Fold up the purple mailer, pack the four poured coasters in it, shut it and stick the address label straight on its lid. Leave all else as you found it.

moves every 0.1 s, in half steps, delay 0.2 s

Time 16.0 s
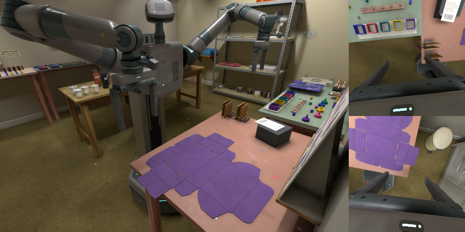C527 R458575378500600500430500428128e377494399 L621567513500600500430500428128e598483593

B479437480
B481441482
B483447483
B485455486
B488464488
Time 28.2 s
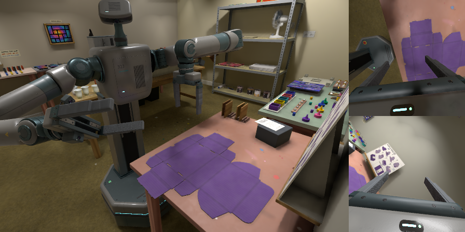C527 R475544338595473487470421447128e330574370 L513589434504600496564494423128e574520493

R574454585391500472500
R579466602391498472500
R582478617390496470500
R584492629390494470500
R583506637390492470500
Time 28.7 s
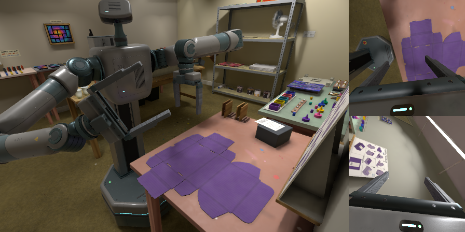C527 R493535357586454521450416523128e351582362 L513589434504600496564494423128e574520493

R580522643390490470500
R577538646392486470500e619480469
R574554643392484470500e617472472
R569568636394480470500e612464476
R562580627395478473500e613458480
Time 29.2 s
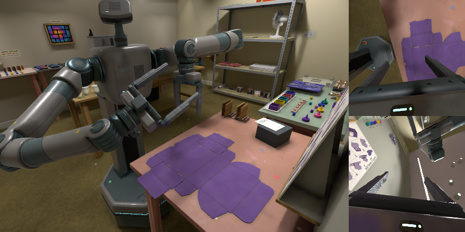C527 R508540384575465557434462564128e375582356 L513589434504600496564494423128e574520493

R557590614397474473500e611452484
R551598599399472475500
R544604581403470476500
R539604564406470479500
R535604545410468482500
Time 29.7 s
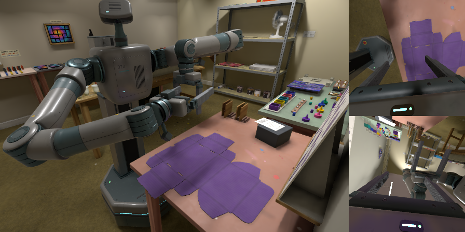C527 R520559407558504581420525555128e397573353 L513589434504600496564494423128e574520493

R531600528413468484500
R526594511419468487500
R523586496423468490500
R519576485428468491500
R516566477432470494500
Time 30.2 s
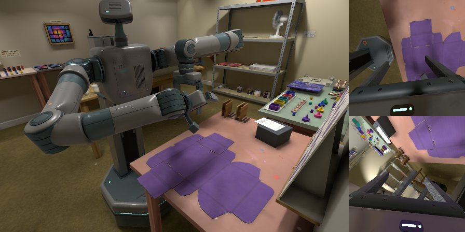C527 R526580412542548577418556510128e414562354 L514589434504600496564494423128e574520493

R516556470438472495500
R515548464442476498500
R511538461447478499500 L498498502
R509530463453480500500
R506522465461482501500
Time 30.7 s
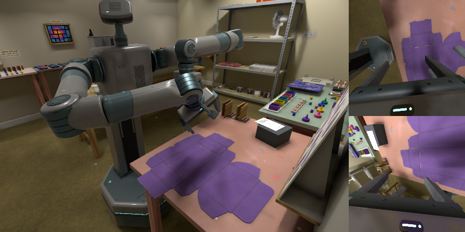C527 R530592406530577556422554469128e426551356 L514589434504600496564494423128e574520493

R508516469467486500500
R505510472473490501500
R504506478480492500500
R501504484486494501500
R500502490490496500500
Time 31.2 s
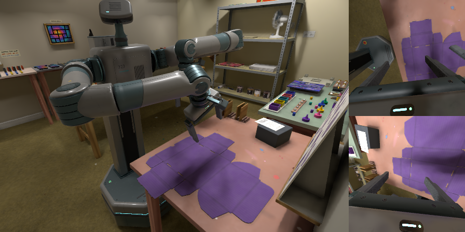C527 R532596399525589539426543448128e431545358 L514589434504600496564494423128e574520493

hold
hold
hold
hold
hold
R497496504
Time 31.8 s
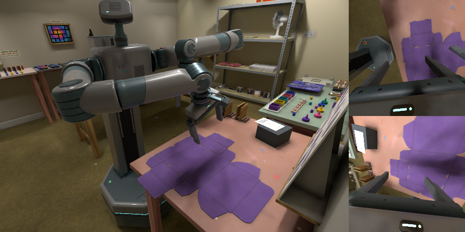C527 R532596398524590537427542446128e432544359 L514589434504600496564494423128e574520493

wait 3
E501500
E516500
E544500
E579500
R498498501 E610499
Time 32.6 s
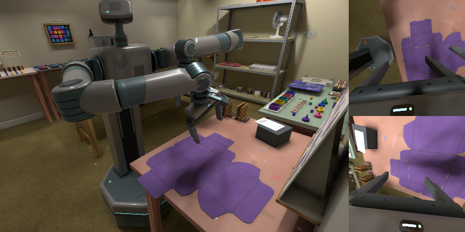C527 R532596398524590537427542446128e432544359 L514589434504600496564494423128e574520493

E628499
E630499
E615499
E584500
hold
